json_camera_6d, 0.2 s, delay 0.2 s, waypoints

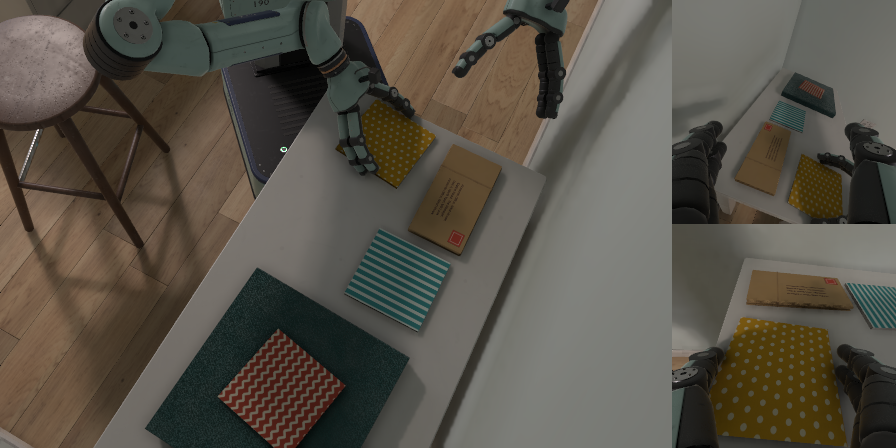R 102 -177 1323, 56 69 46, -53 72 -44, 149, tips 0 -90 176, 15 80 179, -15 82 179. L 298 -238 1125, -36 93 7, -90 -33 -29, 152, tips 0 92 177, 15 -91 178, -15 -91 178. Camera 1150, 6 -41 -91
{"right": {"position": [0.102, -0.177, 1.323], "rotation": [0.634, 0.001, -0.773, -0.534, 0.723, -0.438], "gripper": 0.149, "thumb": [0.000, -0.090, 0.176], "index": [0.015, 0.080, 0.179], "middle": [-0.015, 0.082, 0.179]}, "left": {"position": [0.298, -0.238, 1.125], "rotation": [0.245, 0.166, -0.955, -0.898, -0.332, -0.288], "gripper": 0.152, "thumb": [0.000, 0.092, 0.177], "index": [0.015, -0.091, 0.178], "middle": [-0.015, -0.091, 0.178]}}

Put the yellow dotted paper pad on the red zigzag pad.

{"right": {"position": [0.060, -0.150, 1.309], "rotation": [0.637, 0.014, -0.771, -0.544, 0.716, -0.437], "gripper": 0.132, "thumb": [0.000, -0.083, 0.178], "index": [0.015, 0.079, 0.179], "middle": [-0.015, 0.080, 0.178]}, "left": {"position": [0.298, -0.238, 1.124], "rotation": [0.245, 0.166, -0.955, -0.899, -0.332, -0.288], "gripper": 0.152, "thumb": [0.000, 0.092, 0.177], "index": [0.015, -0.091, 0.178], "middle": [-0.015, -0.091, 0.178]}}
